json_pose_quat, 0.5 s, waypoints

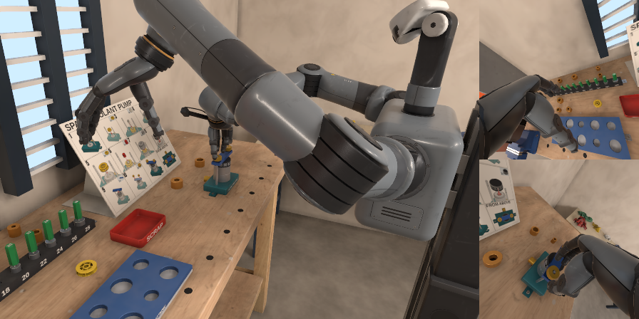R 590 -57 148, 0 0 -100, 25 -97 0, 44, tips 17 16 124, 26 77 124, 6 77 125, -13 40 67. L 514 416 372, 0 0 -100, -79 -61 0, 96, tips 17 13 122, 29 -106 123, 6 -107 125, -18 -107 121. Base. Camera 73 859 588, 39 -83 -41, -89 -45 5
{"right": {"position": [0.590, -0.057, 0.148], "rotation": [0.000, 0.992, 0.128, 0.001], "gripper": 0.044, "thumb": [0.017, 0.016, 0.124], "index": [0.026, 0.077, 0.124], "middle": [0.006, 0.077, 0.125], "ring": [-0.013, 0.040, 0.067]}, "left": {"position": [0.514, 0.416, 0.372], "rotation": [0.002, 0.899, -0.439, -0.001], "gripper": 0.096, "thumb": [0.017, 0.013, 0.122], "index": [0.029, -0.106, 0.123], "middle": [0.006, -0.107, 0.125], "ring": [-0.018, -0.107, 0.121]}, "base": [0.000, 0.000, 0.000]}

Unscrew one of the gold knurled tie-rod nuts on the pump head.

{"right": {"position": [0.590, -0.058, 0.130], "rotation": [-0.002, 0.983, 0.186, -0.001], "gripper": 0.009, "thumb": [0.018, 0.030, 0.122], "index": [0.025, 0.064, 0.124], "middle": [0.006, 0.063, 0.124], "ring": [-0.013, 0.041, 0.067]}, "left": {"position": [0.515, 0.416, 0.372]}}
